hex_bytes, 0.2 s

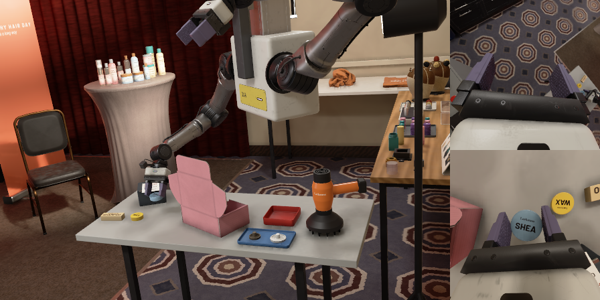R -367 724 1922, -20 81 -55, -95 -1 32, 52. L -91 78 1250, -75 57 -33, -40 0 92, 94. Base. Camera 830, -3 28 96, 99 11 0

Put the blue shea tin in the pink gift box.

7705D67139037B265676F800800800800800800000800800800
